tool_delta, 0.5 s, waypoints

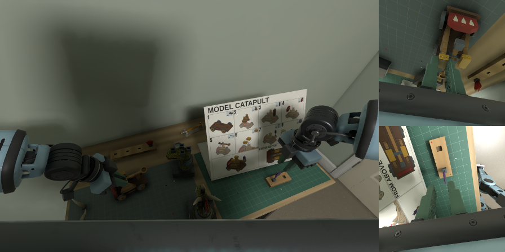R 329 516 300, -1 100 1, 28 1 -96, 21. L -228 546 255, 35 92 20, -52 1 86, 14. Base. Camera 643, 0 73 68, 100 0 0

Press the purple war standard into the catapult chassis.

R500500500 L506499513500500500486 B500500500
